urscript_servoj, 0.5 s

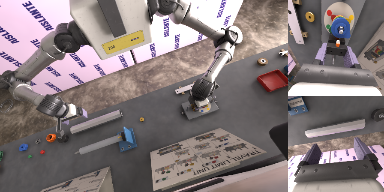R joints 5 76 -12 138 -104 96 -131, 316 -371 223, 0 0 -100, 0 -100 0, 94. L joints 36 51 -54 117 58 -95 144, 419 265 104, 0 0 -100, 100 0 0, 48. Torso joints 446. Base. Camera 659 24 851, -46 -3 -89, 28 94 -18
servoj([0.0932, 1.3218, -0.2093, 2.4012, -1.8214, 1.6786, -2.2870]) # right
rq_move(0) # right
servoj([0.6277, 0.8944, -0.9457, 2.0342, 1.0127, -1.6502, 2.5051]) # left
rq_move(124) # left
set_torso([0.446])
set_base([0.000, 0.000, 0.0000])

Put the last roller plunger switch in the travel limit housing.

servoj([0.6193, 0.8910, -0.9498, 2.0232, 1.0030, -1.6383, 2.4993]) # left
rq_move(150) # left
set_base([0.000, 0.000, 0.0001])
